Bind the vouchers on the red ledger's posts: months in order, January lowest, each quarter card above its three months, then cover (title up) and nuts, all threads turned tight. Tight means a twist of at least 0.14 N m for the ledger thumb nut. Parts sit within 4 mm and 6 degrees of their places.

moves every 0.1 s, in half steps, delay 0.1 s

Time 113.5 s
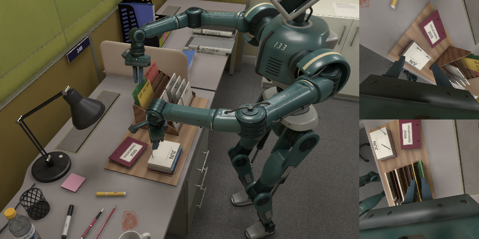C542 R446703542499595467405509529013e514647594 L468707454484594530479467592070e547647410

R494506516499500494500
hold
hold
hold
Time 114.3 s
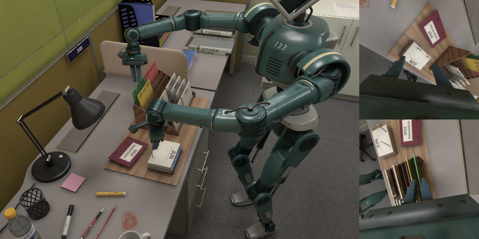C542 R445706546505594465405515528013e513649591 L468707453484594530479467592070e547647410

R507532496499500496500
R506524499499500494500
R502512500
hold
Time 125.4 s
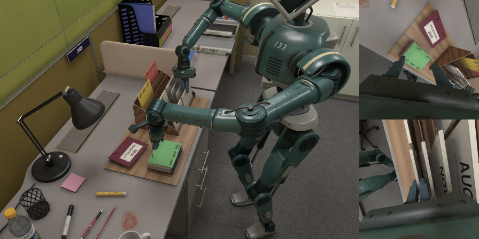C542 R505739569508593464406519528005e548647630 L468707454484594530479467592070e547647410

R498438499501500506500
R505420495505500511500
R514418480507500519500
R518432463509500527500
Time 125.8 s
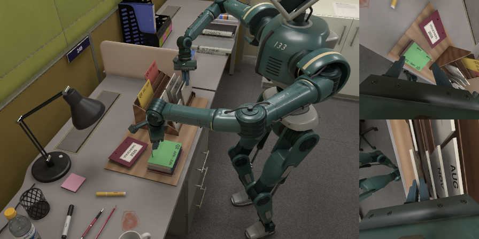C542 R505725568502594466405513529005e553643633 L468707454484594530479467592070e547647410

R511448444510500533500
R500460430510500535500
R493466421510500535500
R490470418508500535500e432508467
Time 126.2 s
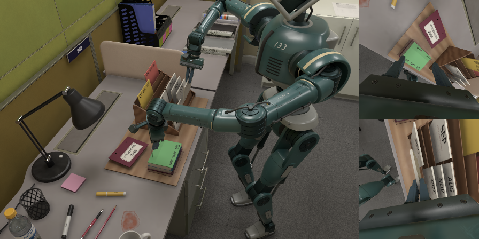C542 R507714556479594474405487528005e555642633 L468707454484594530479467592070e547647410

R489476418511500536500e415508453
R485480419511500536500
R484486417511500536500
R485494419511500536500
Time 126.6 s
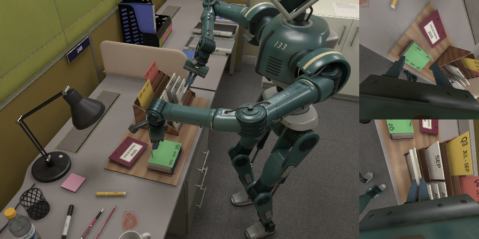C542 R504709538455587481412460526005e538645624 L468707453484594530479467592070e547647410

R484500417509498537500
R484504417509500537500
R483510420511500536500e436546380
R482516418511500536500e449544374
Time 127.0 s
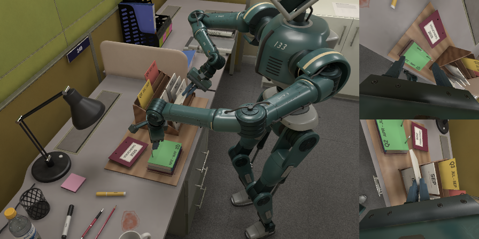C542 R500710521433573487426436522005e519654602 L468707454484594530479467592070e547647410

R482520418511500536500e466546377
R482522418511498536500e479542380
R481526420511498536500
R477528421511500536500
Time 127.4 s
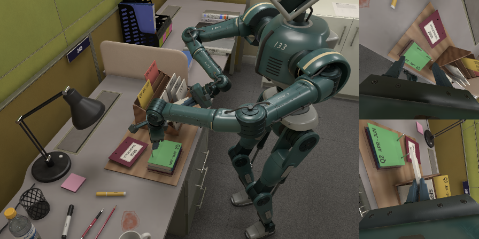C542 R496714503415553492447417515005e511663576 L468707453484594530479467592070e547647410

R475532422511500536500
R475536422511498536500
R473540422511498536500
R473542424512500534500e540536402
